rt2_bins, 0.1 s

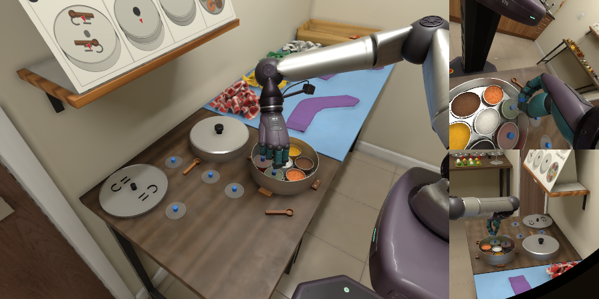R 419 -60 943, -1 0 -100, -63 78 1, 4, tips 15 39 124, 23 58 125, 6 57 125, -10 41 57, -22 41 51. Base. Camera 226 444 1465, 44 -60 -67, -82 -57 -3

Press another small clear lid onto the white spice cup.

0 129 116 126 128 128 126 255 128 128 128 128 128 128 128 128 128 128 128 128 128 128 128 128 128 128
